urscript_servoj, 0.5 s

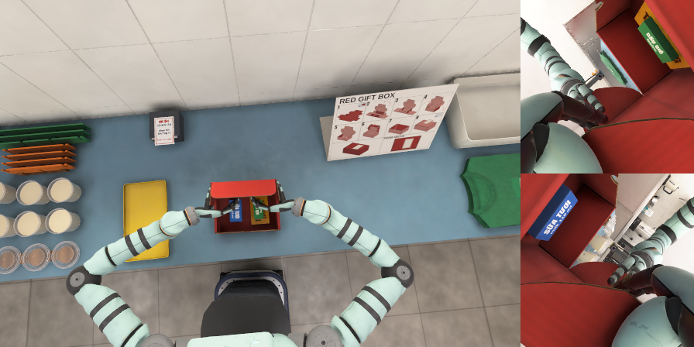R joints 67 71 -59 109 -27 21 13, 570 -91 960, 82 53 -21, -55 84 0, 81, tips 13 -9 102, 18 89 104, 3 90 105. L joints 77 69 -71 114 -6 4 3, 564 52 959, 86 -47 -21, 48 87 0, 81, tips 13 10 103, 18 -88 105, 3 -90 105. Torso joints 167. Base. Camera 405 -71 1990, 21 0 -98, -4 -100 0
servoj([1.1761, 1.2371, -1.0320, 1.9075, -0.4698, 0.3660, 0.2218]) # right
rq_move(0) # right
set_thumb([0.013, -0.009, 0.102]) # right
set_index([0.018, 0.089, 0.104]) # right
set_middle([0.003, 0.090, 0.105]) # right
servoj([1.3382, 1.1980, -1.2331, 1.9935, -0.1097, 0.0727, 0.0586]) # left
rq_move(0) # left
set_thumb([0.013, 0.010, 0.103]) # left
set_index([0.018, -0.088, 0.105]) # left
set_middle([0.003, -0.090, 0.105]) # left
set_torso([0.167])
set_base([0.000, 0.000, 0.0000])

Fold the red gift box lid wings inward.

servoj([1.1785, 1.2359, -1.0353, 1.9080, -0.4703, 0.3620, 0.2246]) # right
set_thumb([0.013, -0.004, 0.103]) # right
servoj([1.3399, 1.1973, -1.2349, 1.9933, -0.1089, 0.0706, 0.0598]) # left
set_thumb([0.013, 0.007, 0.103]) # left
set_index([0.018, -0.090, 0.104]) # left
set_base([0.000, 0.000, 0.0001])
